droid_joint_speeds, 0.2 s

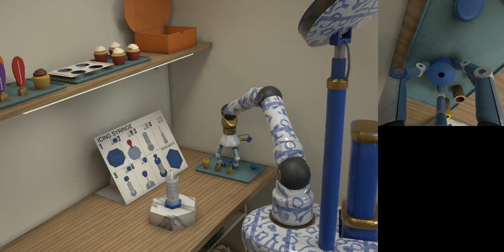R joints 68 51 22 74 -20 59 -118, 383 -469 24, -1 0 -100, 27 96 0, 51, tips 0 -33 146, 30 18 146, -29 16 146. Torso joints 526. Camera -40 1457 940, 29 -89 -35, -96 -29 -4

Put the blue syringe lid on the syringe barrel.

[0.00, -0.03, 0.01, -0.01, 0.01, 0.04, -0.01, 0.75, 0.000, 0.017, -0.010, -0.019, -0.012, -0.014, 0.020, -0.013, -0.017, 0.000]
